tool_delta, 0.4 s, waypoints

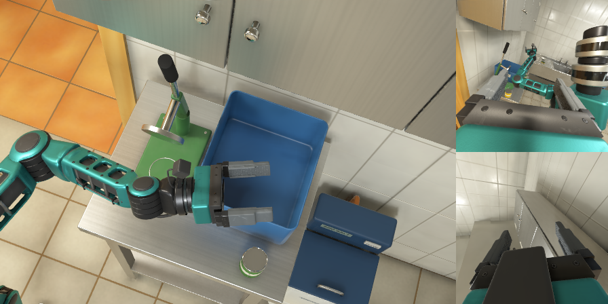R 129 888 290, 99 -17 3, 4 39 92, 94. L -662 769 440, 98 10 -19, -18 -12 -98, 94. Camera 1340, 7 92 38, 100 -7 0

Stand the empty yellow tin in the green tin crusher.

R503523464468479460500 L500500500
